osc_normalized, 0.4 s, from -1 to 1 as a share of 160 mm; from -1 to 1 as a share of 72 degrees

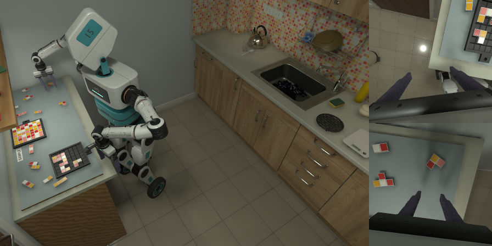R 158 -691 68, 0 1 -100, -93 36 0, 63. L 340 270 106, 0 0 -100, 0 -100 0, 128. Base. Camera 705 1091 1256, -55 -43 -72, -63 78 1

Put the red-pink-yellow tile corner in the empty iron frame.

[-0.269, -0.557, -0.025, -0.002, 0.000, -0.306, 0.02, 0.000, 0.000, 0.000, 0.000, 0.000, 0.000, -1.00, 0.000, 0.000, 0.000]
